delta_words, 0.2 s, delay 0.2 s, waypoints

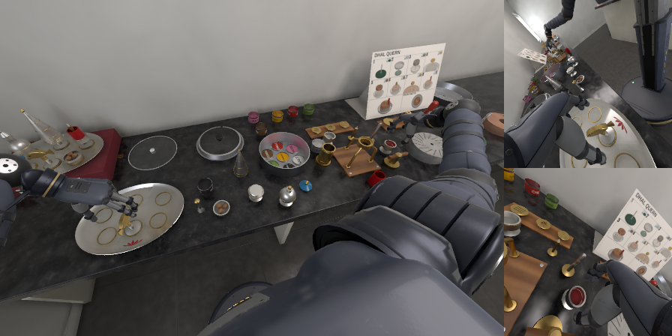R 592 523 570, 0 100 0, -6 0 100, 64, tips 15 7 124, 24 86 125, 6 87 125, -10 40 66, -21 39 59. L -390 492 219, 4 100 -8, -98 3 -18, 92, tips 15 7 124, 24 -100 126, 6 -101 126, -10 -40 66, -21 -39 60. Base. Head -34 52. Camera 605, 0 79 62, 100 0 0

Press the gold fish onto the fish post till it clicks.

R right 0 tipaway 0 open 1t500500500i500500500m500500500r500500500l499500499 L right 4 down 1 away 1 tipaway 4 cw 5 tipleft 2 open 1t500500500i500500500m500500500r500500499l500500500 B500500500
